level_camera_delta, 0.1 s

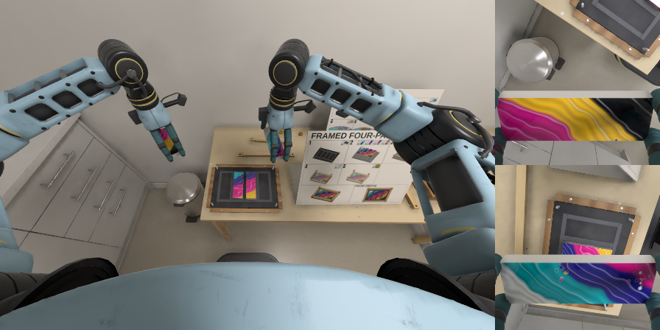R 81 385 334, 0 100 0, 17 0 -99, 112, tips 19 -66 131, 19 68 130, -19 66 130, -19 -65 130. L -239 385 336, 0 100 0, 51 0 -86, 112, tips 18 64 131, 19 -68 129, -19 -68 130, -19 65 131. Base. Head 0 57. Camera 647, 0 84 54, 100 0 0

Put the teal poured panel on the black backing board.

R489513498500502500490t500510503i500486504m500471505r500527505 L499515503500500500490t500488503i500521506m500521506r500484504 B500500500 E501500
